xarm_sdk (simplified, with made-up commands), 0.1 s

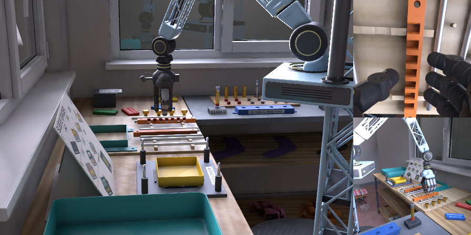R 656 0 88, 1 -3 -100, 50 -87 3, 38, tips 0 -31 176, 30 29 178, 0 30 178, -30 30 178. Base. Camera -197 1828 627, 38 -88 -28, -92 -40 0
arm.set_servo_cartesian([656.0, -0.4, 88.1, 178.2, 0.1, 29.9])
arm.set_gripper_position(209)
arm.move_thumb(0.0, -31.2, 175.9)
arm.move_index(30.3, 29.3, 178.1)
arm.move_middle(0.0, 29.7, 178.0)
arm.move_ring(-30.3, 29.5, 178.1)
base.move(0.0, 0.0, 0.0)

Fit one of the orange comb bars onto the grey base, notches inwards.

arm.set_servo_cartesian([656.9, -1.4, 85.6, 177.9, 0.0, 30.0])
arm.set_gripper_position(210)
arm.move_thumb(0.0, -31.5, 175.9)
arm.move_index(30.3, 29.4, 178.1)
arm.move_middle(0.0, 29.1, 178.1)
arm.move_ring(-30.3, 29.7, 178.1)
